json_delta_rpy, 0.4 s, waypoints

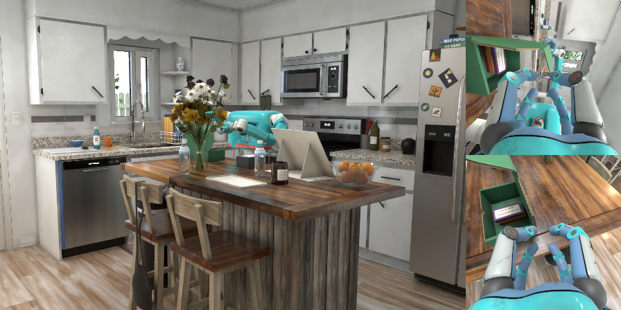R 523 -288 1112, 37 74 -55, 46 -67 -59, 30, tips 0 -22 123, 22 0 123, 0 22 123, -22 0 123. L 506 113 1170, 2 -99 -13, 76 -7 64, 30, tips 0 22 123, 22 0 123, 0 -22 123, -22 0 123. Base. Camera 2505 2228 1340, -70 -70 -12, -70 71 0

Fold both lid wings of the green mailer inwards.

{"right": {"position": {"x": -0.1, "y": -0.1, "z": 0.1}, "thumb": {"thumb_x": 0.0, "thumb_y": -0.2, "thumb_z": 0.1}, "index": {"index_x": 0.3, "index_y": 0.0, "index_z": 0.1}, "middle": {"middle_x": 0.0, "middle_y": 0.3, "middle_z": 0.2}, "ring": {"ring_x": -0.3, "ring_y": 0.0, "ring_z": 0.2}}, "left": {"position": {"x": 14.1, "y": 10.4, "z": -18.0}, "rotation": {"roll": 13.0, "pitch": -25.0, "yaw": -8.6}, "index": {"index_x": 0.1, "index_y": 0.0, "index_z": 0.0}, "middle": {"middle_x": 0.0, "middle_y": -0.3, "middle_z": -0.3}, "ring": {"ring_x": 0.0, "ring_y": 0.0, "ring_z": -0.1}}, "base": {"forward": 0.1, "left": 0.0, "turn_left": 0.0}}
